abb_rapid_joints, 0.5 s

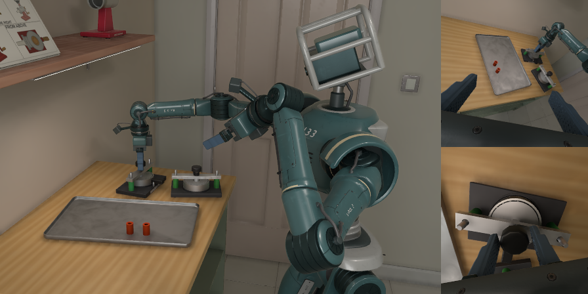R joints 86 50 -90 47 -90 86 -1, 561 -487 93, -1 -1 -100, -3 -100 1, 47. L joints 74 52 -23 133 -83 83 43, 357 116 409, 48 -69 -54, -69 -68 26, 110. Torso joints 464. Base. Camera 542 1145 737, -16 -93 -33, -99 16 4
T_ROB_R: MoveAbsJ [85.6,49.6,-89.9,46.9,-90.2,86.3,-0.9], vmax, fine, tool0;
T_ROB_R: g_MoveTo 46.9;
T_ROB_L: MoveAbsJ [74.2,51.7,-23.2,133.4,-82.7,83.5,43.1], vmax, fine, tool0;
T_ROB_L: g_MoveTo 110.0;
Set_torso [464.4];
Set_base [0.0,0.0,0.0];

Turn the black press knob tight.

T_ROB_R: MoveAbsJ [85.2,50.3,-88.8,47.9,-90.7,86.0,-63.2], vmax, fine, tool0;
